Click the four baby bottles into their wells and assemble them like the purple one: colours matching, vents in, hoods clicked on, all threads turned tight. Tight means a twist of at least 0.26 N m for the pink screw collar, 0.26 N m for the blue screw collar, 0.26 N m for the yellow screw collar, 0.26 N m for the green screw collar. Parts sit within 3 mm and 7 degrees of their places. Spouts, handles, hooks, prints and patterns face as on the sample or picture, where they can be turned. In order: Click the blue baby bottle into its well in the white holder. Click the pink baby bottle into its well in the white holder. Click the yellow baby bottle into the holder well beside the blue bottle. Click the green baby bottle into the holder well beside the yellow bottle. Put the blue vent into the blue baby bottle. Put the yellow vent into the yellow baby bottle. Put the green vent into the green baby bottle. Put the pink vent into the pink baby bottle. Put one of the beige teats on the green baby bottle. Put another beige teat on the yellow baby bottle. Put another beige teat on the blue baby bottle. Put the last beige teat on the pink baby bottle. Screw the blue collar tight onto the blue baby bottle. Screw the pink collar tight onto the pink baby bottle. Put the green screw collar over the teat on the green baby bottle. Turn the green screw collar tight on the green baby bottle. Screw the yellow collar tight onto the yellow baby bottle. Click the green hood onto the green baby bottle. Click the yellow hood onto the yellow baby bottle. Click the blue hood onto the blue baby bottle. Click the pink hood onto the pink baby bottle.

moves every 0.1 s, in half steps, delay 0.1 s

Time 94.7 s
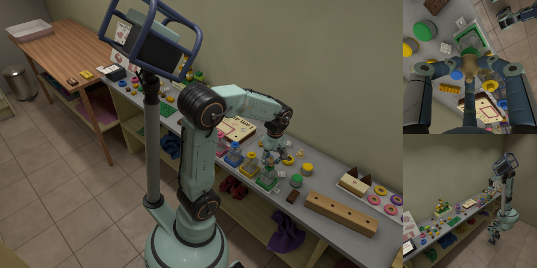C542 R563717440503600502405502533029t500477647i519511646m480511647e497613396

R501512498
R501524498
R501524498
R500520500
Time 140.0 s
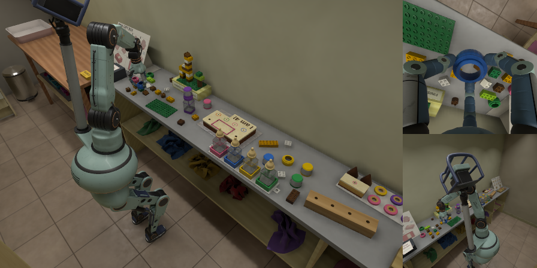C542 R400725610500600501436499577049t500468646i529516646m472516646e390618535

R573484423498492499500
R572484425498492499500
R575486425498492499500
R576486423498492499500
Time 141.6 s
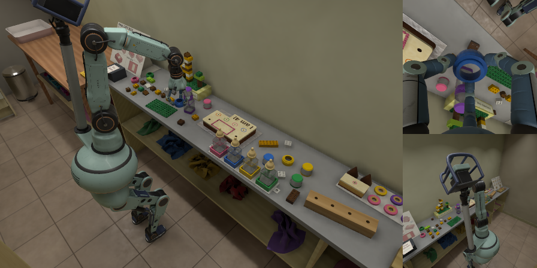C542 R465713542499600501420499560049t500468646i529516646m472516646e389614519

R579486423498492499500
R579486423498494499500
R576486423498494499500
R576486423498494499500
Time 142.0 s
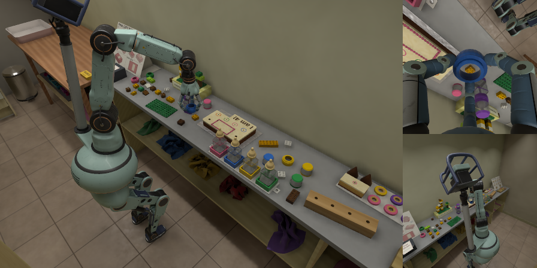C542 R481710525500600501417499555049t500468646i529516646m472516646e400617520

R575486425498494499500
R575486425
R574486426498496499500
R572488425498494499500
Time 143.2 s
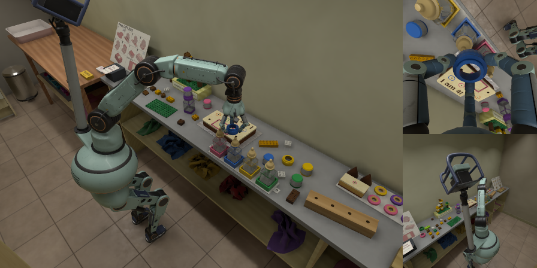C542 R528705476500600500413500549049t500468646i528516646m472516646e444644499

R505518497
hold
R499500502
hold
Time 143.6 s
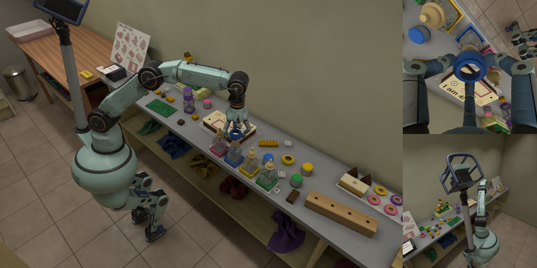C542 R530709474500600500413500549049t500468646i528516646m472516646e446646498

R500502500t500512496m515492494
R499512502i484491495m516491494
R500524503t500513496
R500538503
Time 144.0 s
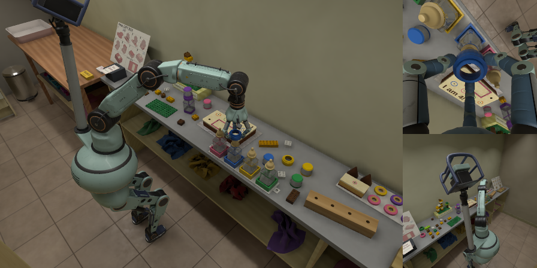C542 R529710474500600500413500549049t500468646i529516646m472516646e446646498

R500550503
R502546501
R500538500
R500530500
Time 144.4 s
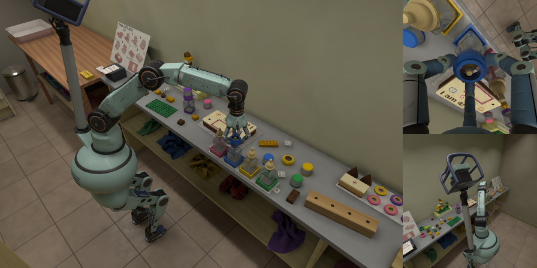C542 R530720475500600500413500549049t500468646i529516646m472516646e446647498

R500522500500502500500
R500512500500520500500
R500504500500542500500
R500504500500568500500i482492494
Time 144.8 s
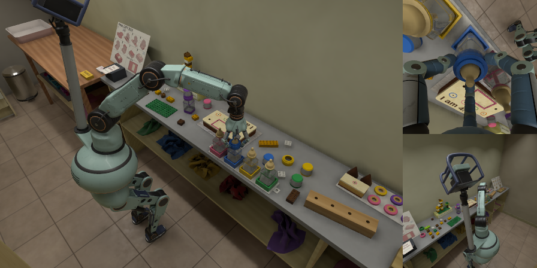C542 R529724475500600500414500551048t500468646i529516647m473516646e447647498

R500504500500592500500
R500504500500604500500
R500504500502606501500
R500504500502604501500
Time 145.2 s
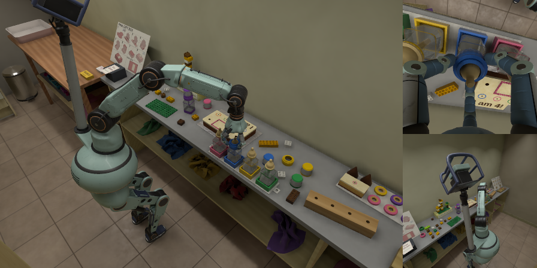C542 R529724474500600500464501593048t500468646i529516647m473516646e447647498

R500504500500604500500
R499504502500606500500
R499506502500606500500
R500506500500606500500
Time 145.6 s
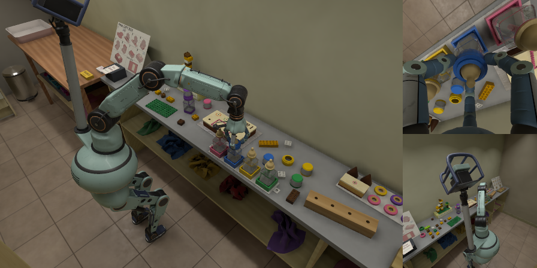C542 R529724474500600500540500592048t500468646i529516647m473516646e447647498

R500504500502604501500
R500504500502606501500
R502506501500604500500
R500506503500606500500
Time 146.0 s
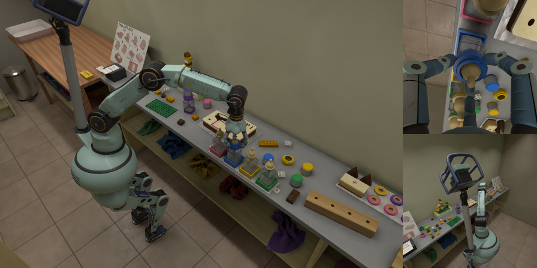C542 R529724474500600500593500536048t500468646i529516647m473516646e447647498

R502504501500606500500
R502506501502606501500
R502506501502606501500i482493494m515491495
R502504501500606500500
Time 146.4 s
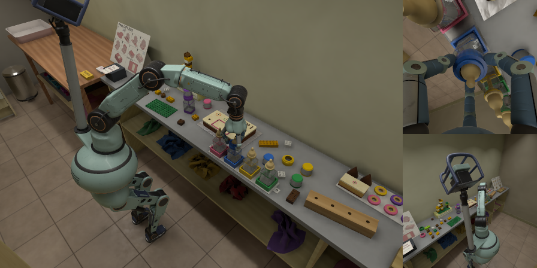C542 R529725474500600500591500459048t500468646i529516646m472515646e447647498

R502506501500606500500
R502506501500606500500
R503506500500604500500
R503506500500604500500
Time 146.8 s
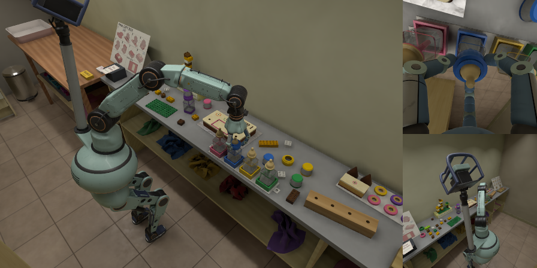C542 R529725474500600500534500406048t500468646i528517646m472515646e447647498

R501506498500604500500
R501506498500606500500
R501506498500608500500
R501506498500606500500
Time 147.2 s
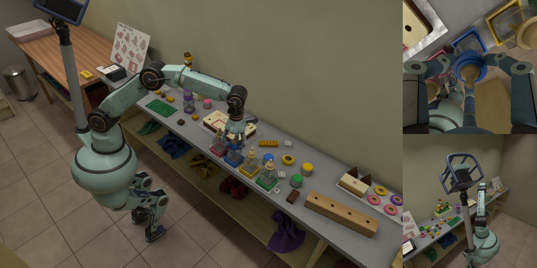C542 R529725474500600500458500409048t500468646i528517646m472515646e447647498

R501506498500606500500
R500506500500604500500
R500506500500600500500
R500506500500580500500
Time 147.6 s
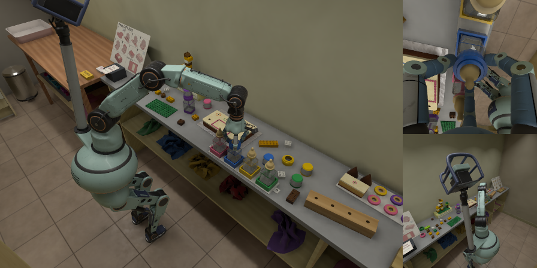C542 R529725474500600500410500457048t500468646i528517646m472515646e447647498

R500506500500556500500i483491494m516492495
R500504500500530500500
hold
hold
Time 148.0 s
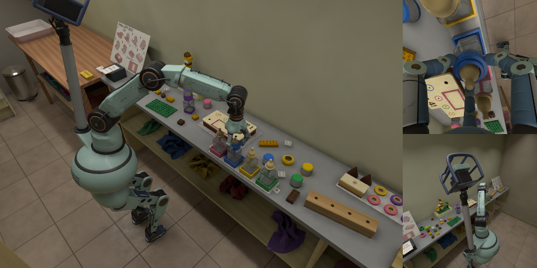C542 R529725474500600500400500509048t500468646i528516646m472516646e447647498

Rt500509497i487494496m512494496
Rt500503499i495498499m504498499
R498502499500498500500t500499500i501500500m499500500
R498502499500494500500t500497500i502501500m497501500
R500504500500476500500t500495500i504502500m496503500
R500502500500452500500t500494500i505503500m495504500
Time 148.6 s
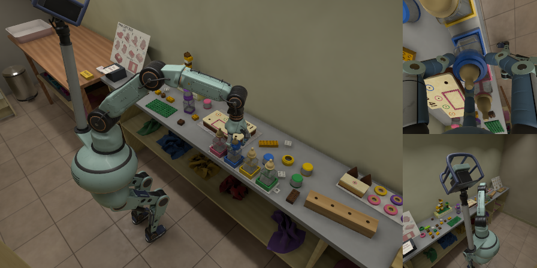C542 R529725474500600500400500508053t500466646i530517647m470516646e447647498

R500500500500426500500
R500498500500408500500t500498500i502501500
R500500500500400500500
R500500500500396500500
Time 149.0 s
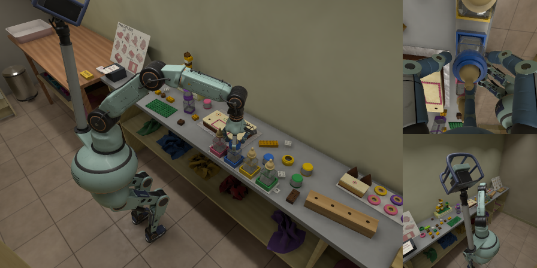C542 R529725474500600500410500457064t500460646i535520647m466520646e447647498

R500500500500396500500
R500500500500398500500
R500500500500396500500
R500500500500398500500
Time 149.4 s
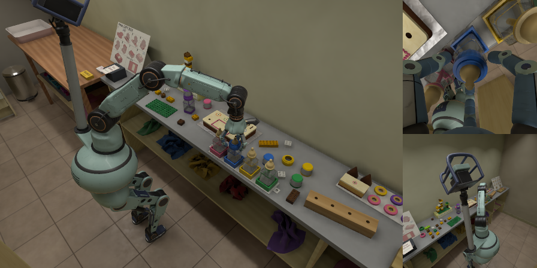C542 R529725474500600500467500406064t500460646i535520647m465520646e447647498

R500500500500398500500
R500500500500400500500
R500500500500398500500
R500500500502398501500
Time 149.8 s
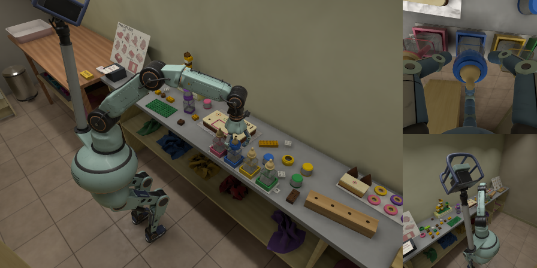C542 R529725474500600500542500409064t500460646i535520647m465520646e447647499

R500500500502396501500
R501500498500396500500
R500500500500398500500
R500500500500398500500
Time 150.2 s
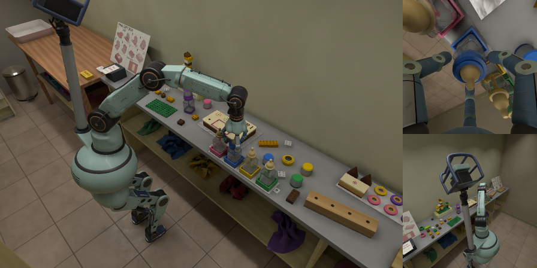C542 R529725474500600500594500466064t500460646i535520647m465520646e447647498

R500500500500398500500
R500500500500396500500
R500500500500398500500
R500500500500396500500
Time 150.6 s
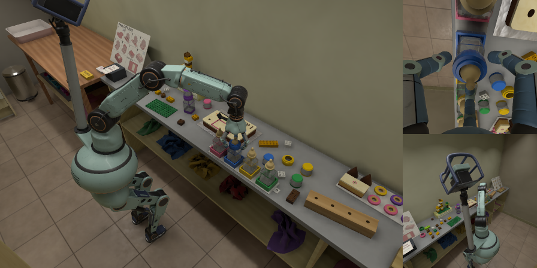C542 R529725474500600500591500542064t500460646i535520647m465520646e447647498

R500500500500398500500
R500500500500396500500
R500500500500398500500
R500500500500396500500
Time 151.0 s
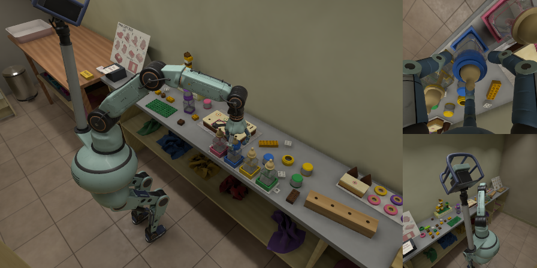C542 R529725474500600500535500594064t500460646i535520647m465520646e447647498

R500500500500398500500
R500500500500398500500
R500502500500398500500
R500502500500402500500
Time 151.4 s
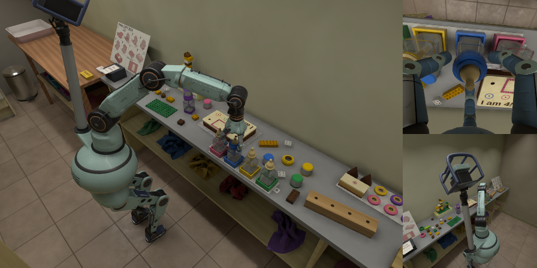C542 R529725474500600500459500591064t500460646i535520647m465520646e447647498

R500500500500418500500
R500498500500440500500
R500500500500466500500
hold
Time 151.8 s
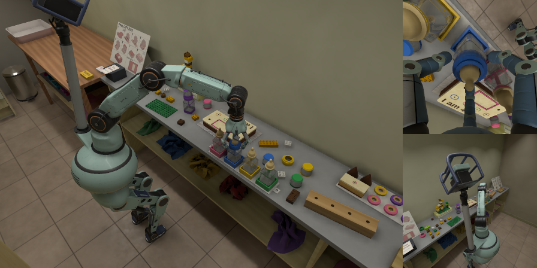C542 R529725474500600500413500550064t500460646i535520647m465520646e447647498

hold
R500500500501500498500
hold
R500500500500500500500
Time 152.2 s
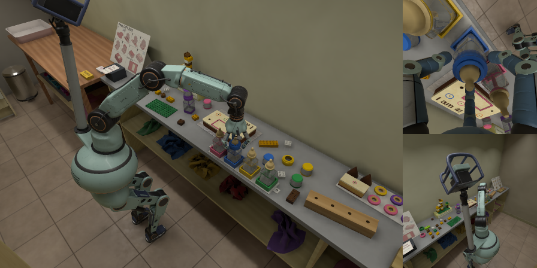C542 R529725474500600500411500546064t500460646i535520647m465520646e447647498

R500500500t500504500i495498500m504498500
hold
R500502500500502500500t500504500i495498500m504498500
Rt500504500i496497500m504498500
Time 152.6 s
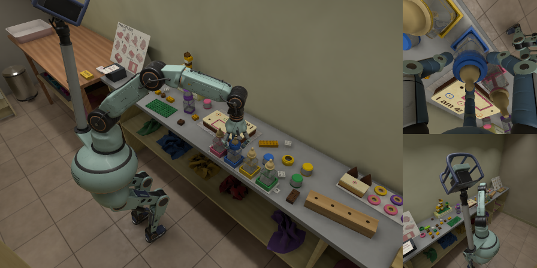C542 R529725474500600500411500546058t500463646i531518647m468519646e447647498

R500500500500506500500t500504500i496497500m504498500
R500500500500518500500t500504501i500499500
R500500500500534500500t500504499i493496498m506496498
R500502500500564500500t500513495i480490492m517489493
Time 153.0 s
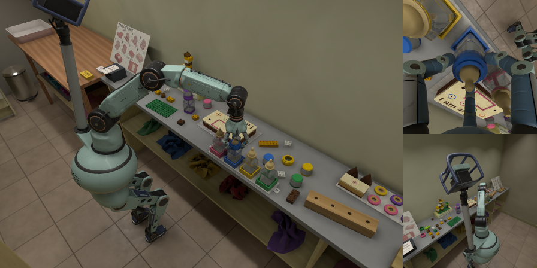C542 R529726474500600500414500552052t500466647i530517647m471518647e447647498

R500502500500592500500t500521491i470484485m527483486
R500500500500604500500t500523491i469484484m528482485
R500500500500606500500
R500500500500606500500i470485485
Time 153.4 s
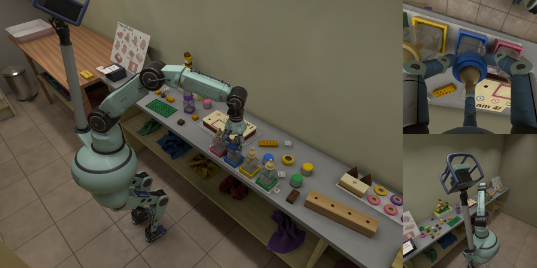C542 R529726474500600500461500592049t500468646i528515646m472517646e447647498

R500500500500602500500
R500500500500582500500
R500498500502562501500
R500498500502552501500
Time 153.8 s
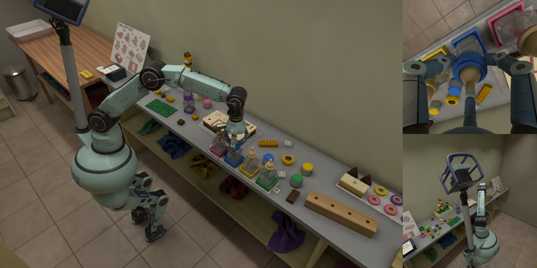C542 R529726474500600500532500595049t500468646i528515646m472517646e447647498

R500500500500550500500
R500498500500552500500
R500498500500550500500
R500500500500550500500
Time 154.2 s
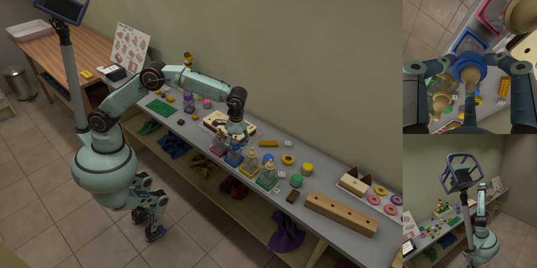C542 R529726474500600500566500575049t500468646i528515646m472517646e447647498

R500498500500550500500i470486485
R500498500500550500500
R500500500500550500500
R500498500500550500500
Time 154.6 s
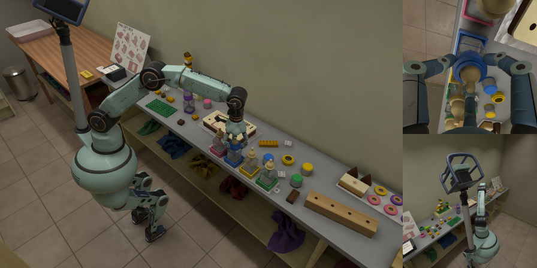C542 R529726474500600500587500549049t500468646i528516646m472517646e447647498

R500498500500550500500
R500498500500550500500
R500498500500552500500i469487485m527481486
R500498500500550500500
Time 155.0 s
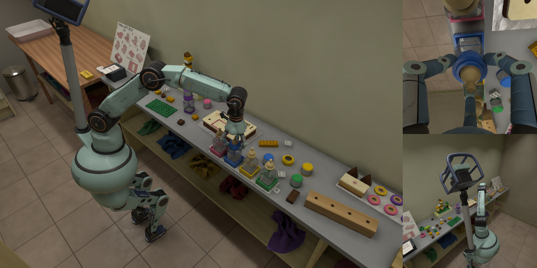C542 R529726474500600500600500509048t500468646i529515646m473518646e447647498

R500498500500548500500
R500498500500538500500i467490485m524479486
R500498500500526500500
R500498500500520500500i466493485m523476486
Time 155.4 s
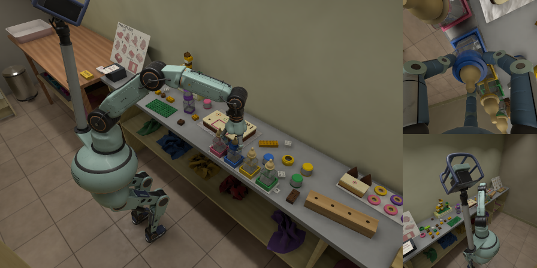C542 R529726474500600500597500476048t500468646i530512646m475520646e447647498

R500498500500518500500
R500500500500498500500i465496485m521473486
hold
R500500500500498500500
